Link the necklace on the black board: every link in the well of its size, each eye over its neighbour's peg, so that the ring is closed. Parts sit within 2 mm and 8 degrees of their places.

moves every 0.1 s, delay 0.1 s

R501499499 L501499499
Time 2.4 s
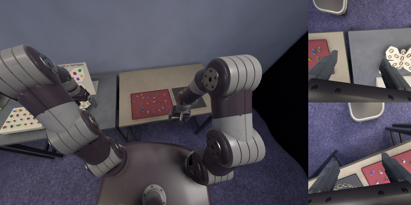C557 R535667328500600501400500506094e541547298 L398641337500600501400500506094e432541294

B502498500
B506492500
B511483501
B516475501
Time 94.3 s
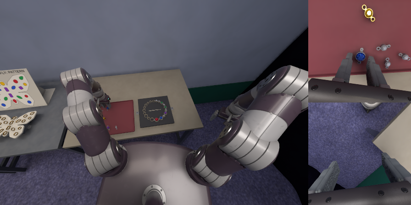C557 R602668323500600500412500548094e577552293 L403692366500600500401500511033e423581327

hold
L499504499
L498508499
L498509499
L499507499
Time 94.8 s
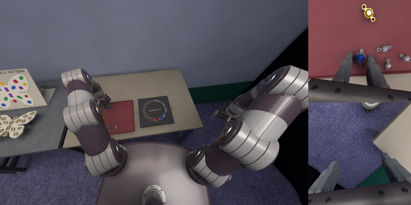C557 R602668323500600500412500548094e577552294 L403694366500600500401500511033e422582328

L500505498
L501502499
hold
L500500499
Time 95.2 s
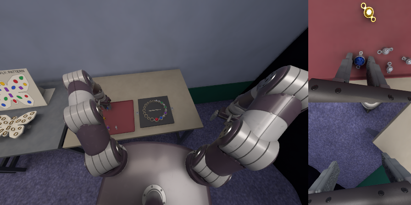C557 R602668323500600500412500548094e577552293 L403697366500600500401500511033e422584329

L500500499500500500488
L500499499
hold
L500499499500500500497
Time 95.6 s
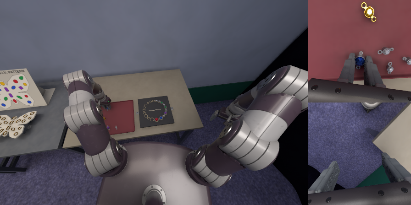C557 R602668323500600500412500548094e577552293 L403697366500600500401500511023e422584329

L500499499500500500497
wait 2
L500491499
L501483499
L507481497500504500500
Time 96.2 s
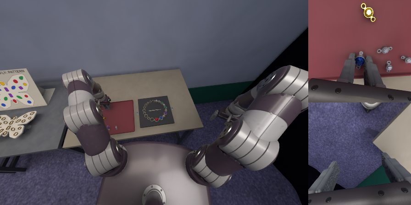C557 R602668323500600500412500548094e578552293 L403694366500600500401500511023e422583328

L516483495500509500496
L529487491500515500500
L540491488500521500500
L549494485500527499505
